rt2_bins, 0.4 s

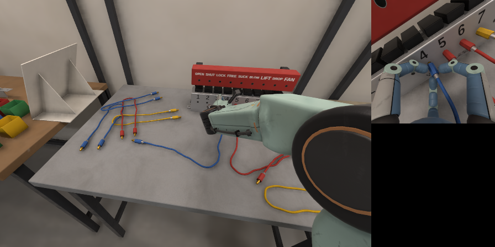R 683 121 918, 88 -26 -40, -47 -48 -74, 24, tips 0 -19 133, 18 10 133, -17 10 133. Base. Camera 93 222 1318, 74 11 -66, 14 -99 0

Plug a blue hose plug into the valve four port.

0 119 127 123 128 128 128 229 128 127 128 124 126 128 131 126 128 128 128 128
